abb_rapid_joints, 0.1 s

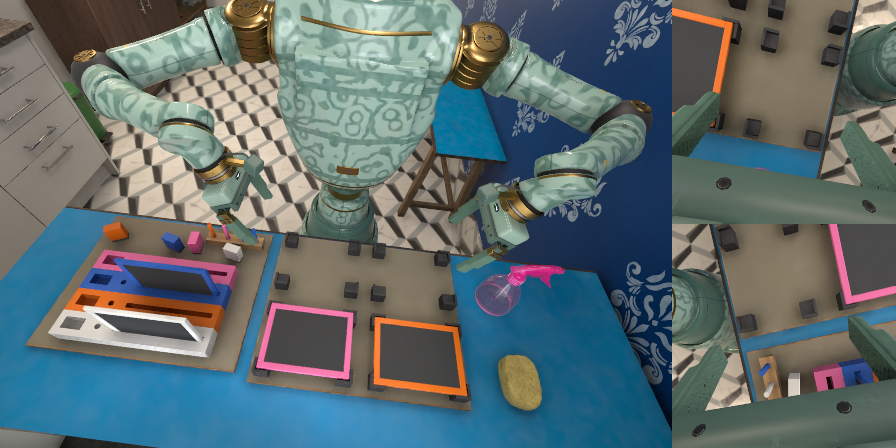R joints 77 60 -73 124 119 -88 -2, 387 -168 230, 0 42 -91, 100 -1 0, 110. L joints 68 71 -64 122 126 -91 -15, 386 244 230, 1 -42 -91, -100 0 0, 110. Torso joints 367. Base. Camera 769 0 724, -62 -2 -79, -11 99 7
T_ROB_R: MoveAbsJ [76.7,59.8,-73.2,124.3,119.4,-87.6,-2.4], vmax, fine, tool0;
T_ROB_R: g_MoveTo 110.0;
T_ROB_L: MoveAbsJ [68.2,70.9,-63.6,122.2,125.7,-90.8,-15.3], vmax, fine, tool0;
T_ROB_L: g_MoveTo 110.0;
Set_torso [366.7];
Set_base [0.0,0.0,0.0];

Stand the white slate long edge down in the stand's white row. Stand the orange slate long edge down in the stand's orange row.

T_ROB_R: MoveAbsJ [76.6,60.1,-73.1,124.3,119.5,-87.4,-2.8], vmax, fine, tool0;
T_ROB_L: MoveAbsJ [68.3,70.7,-63.7,122.3,125.6,-91.0,-14.9], vmax, fine, tool0;
Set_base [0.8,33.9,-0.1];
